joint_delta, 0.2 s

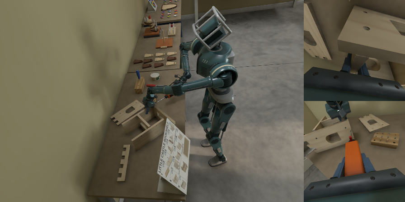R joints 29 63 -92 130 -40 -50 -82, 351 -148 110, 79 38 -47, 40 -91 -6, 42. L joints 82 -8 -120 46 71 -63 -85, 621 8 106, 44 22 -87, -45 89 0, 18. Torso joints 493. Base. Camera 547 1269 1386, 0 -73 -68, -97 16 -17

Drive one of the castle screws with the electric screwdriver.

R492477493487459497476490 L502501500504499500503482 B500500500
